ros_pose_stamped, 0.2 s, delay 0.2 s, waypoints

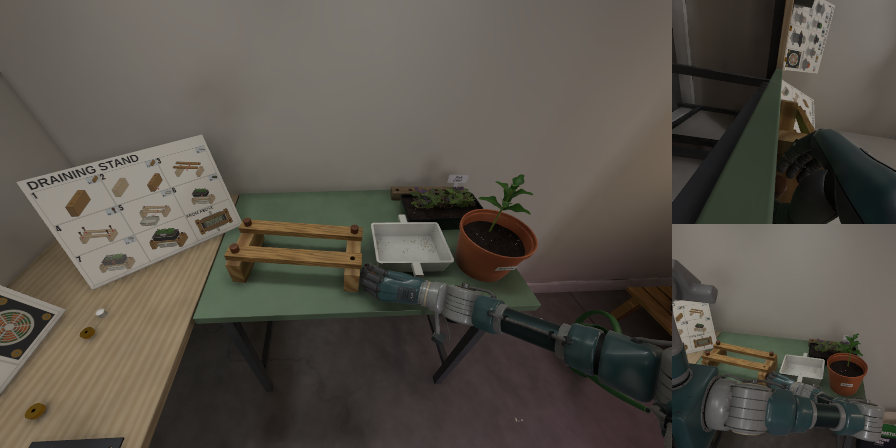R 545 -129 17, 84 35 -42, -26 93 25, 32, tips 15 23 124, 21 70 125, 4 71 125, -13 71 122, -27 73 109. Base. Head -3 43. Camera 136 -9 603, 73 -3 -68, -5 -100 0
pose: {position: {x: 0.5450, y: -0.1295, z: 0.0169}, orientation: {x: -0.048, y: 0.842, z: 0.180, w: 0.506}}
gripper: {position: 0.0322}
thumb: {thumb_x: 0.0147, thumb_y: 0.0233, thumb_z: 0.1244}
index: {index_x: 0.0209, index_y: 0.0701, index_z: 0.1250}
middle: {middle_x: 0.0037, middle_y: 0.0708, middle_z: 0.1249}
ring: {ring_x: -0.0125, ring_y: 0.0709, ring_z: 0.1216}
little: {little_x: -0.0271, little_y: 0.0726, little_z: 0.1093}
base: {forward: 0.0000, left: 0.0000, turn_left: 0.000}
head: {pan: -0.050, tilt: 0.749}

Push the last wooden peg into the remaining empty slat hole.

pose: {position: {x: 0.5449, y: -0.1296, z: 0.0170}, orientation: {x: -0.046, y: 0.843, z: 0.179, w: 0.504}}
gripper: {position: 0.0193}
thumb: {thumb_x: 0.0147, thumb_y: 0.0328, thumb_z: 0.1244}
index: {index_x: 0.0209, index_y: 0.0631, index_z: 0.1250}
middle: {middle_x: 0.0037, middle_y: 0.0628, middle_z: 0.1249}
ring: {ring_x: -0.0125, ring_y: 0.0624, ring_z: 0.1216}
little: {little_x: -0.0271, little_y: 0.0646, little_z: 0.1093}
base: {forward: 0.0005, left: -0.0007, turn_left: 0.000}
head: {pan: -0.048, tilt: 0.749}
